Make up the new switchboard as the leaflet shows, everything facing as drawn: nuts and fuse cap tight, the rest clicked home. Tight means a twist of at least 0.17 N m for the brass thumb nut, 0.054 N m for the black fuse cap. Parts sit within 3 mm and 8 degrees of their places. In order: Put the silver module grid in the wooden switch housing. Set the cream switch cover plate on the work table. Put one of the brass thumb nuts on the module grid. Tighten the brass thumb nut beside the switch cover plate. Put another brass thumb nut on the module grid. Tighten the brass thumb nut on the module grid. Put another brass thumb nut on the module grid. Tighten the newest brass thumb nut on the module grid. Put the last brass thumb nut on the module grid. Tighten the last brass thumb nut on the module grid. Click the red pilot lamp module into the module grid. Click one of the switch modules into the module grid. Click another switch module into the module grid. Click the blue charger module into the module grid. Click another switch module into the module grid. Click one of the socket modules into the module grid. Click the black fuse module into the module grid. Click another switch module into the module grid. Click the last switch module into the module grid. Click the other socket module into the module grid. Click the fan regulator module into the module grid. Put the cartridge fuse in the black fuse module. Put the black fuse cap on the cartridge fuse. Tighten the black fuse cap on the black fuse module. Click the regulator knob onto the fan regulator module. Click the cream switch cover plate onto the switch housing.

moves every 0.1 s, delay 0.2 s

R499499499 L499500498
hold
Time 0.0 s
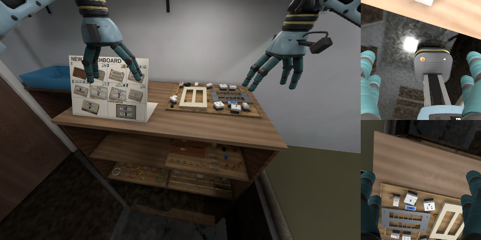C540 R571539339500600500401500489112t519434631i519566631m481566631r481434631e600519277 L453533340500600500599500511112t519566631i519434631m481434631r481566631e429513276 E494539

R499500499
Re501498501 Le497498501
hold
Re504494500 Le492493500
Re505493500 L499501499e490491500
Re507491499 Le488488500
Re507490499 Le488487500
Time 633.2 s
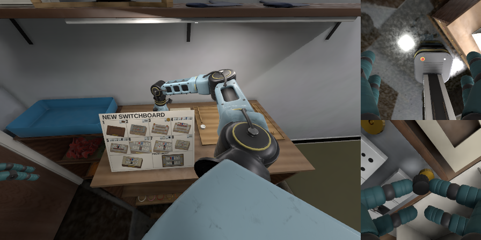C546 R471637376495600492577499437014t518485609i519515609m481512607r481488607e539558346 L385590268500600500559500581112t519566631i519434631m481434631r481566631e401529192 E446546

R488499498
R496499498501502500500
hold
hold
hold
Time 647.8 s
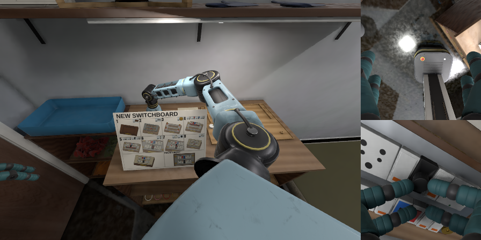C546 R462642383497600508410500456014t519485608i519515609m481513608r481487608e528560346 L386590268500600500559500581112t519566631i519434631m481434631r481566631e401529192 E446546

R506499500501532500500
R504500499500517500500t500501500
hold
hold
Rm500501500r500499500
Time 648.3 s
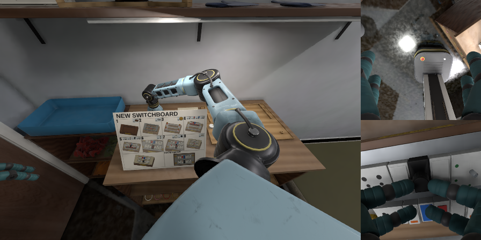C546 R465642384501600509401500511013t519485608i519515609m481513608r481487608e528558347 L386589268500600500559500581112t519566631i519434631m481434631r481566631e401529192 E446546

hold
R500499499500498500500i500499500
R500499499500495500500t500499500i500499500m500499500r500501500
R498499499500488500500t500498500i500502500m500502500r500498500
R497499499500479500500t500495500i500504500m500504500r500496500
R495499498500464500500t500494500i500506499m500507500r500493500
R492499496500448500500i500506499
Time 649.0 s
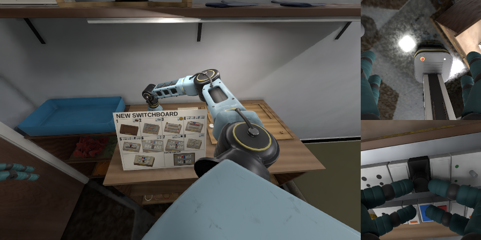C546 R465642384501600509400500504016t519484609i519516609m481514608r481486608e528559346 L386589268500600500559500581112t519566631i519434631m481434631r481566631e401529192 E446546

R490498494500435500500i500503500r500496501
R490498493500429500500m500502500
R491499491500426500500
R493499489500425500500r500499500
R496499488500424500500
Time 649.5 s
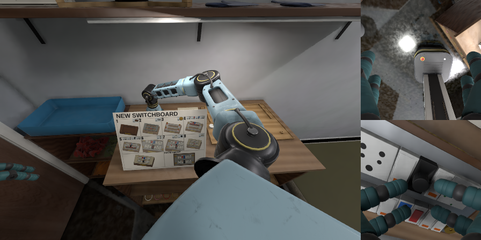C546 R462642383496600507418500442027t518479609i519522609m481520608r481480609e528559346 L385589268500600500559500581112t519566631i519434631m481434631r481566631e401529192 E446546

R498499487500425501500e499500500
R501499486500425500500
R503499487500425500500
R505499487500424500500
R507500489500424500500
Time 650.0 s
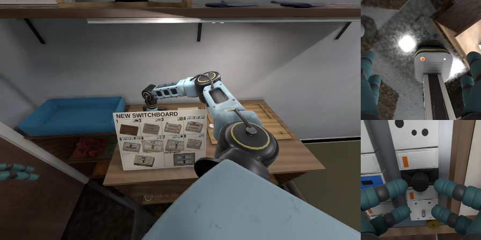C546 R460642379492600499507500400027t518479609i519522609m481520609r481479609e529560346 L385590268500600500559500581112t519566631i519434631m481434631r481566631e401529192 E446546

R509500490500424500500
R510499492500425500500
R512499494500425500500
R512499497499425500500
R513499500500425500500e496500501
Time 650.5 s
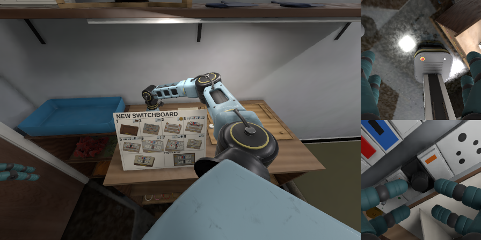C546 R462642374496600493590500456027t518479609i519522609m481520609r481479609e530561346 L385590268500600500559500581112t519566631i519434631m481434631r481566631e401529192 E446546

R512499502500425499500e496498500
R511499505500425500500e497499500
R510499507500424499500e495498500
R508499508500424499500
R506499509500424500500
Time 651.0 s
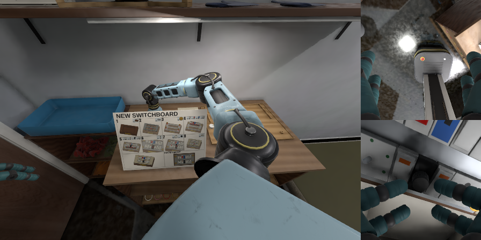C546 R467642375504600493584500554027t518479609i519522609m481520609r481479609e530561346 L385589268500600500559500581112t519566631i519434631m481434631r481566631e401529192 E446546

R504499510500425500500
R502499511500425500500
R499499511500425499500
R496499510500425499500
R494499508500431499500
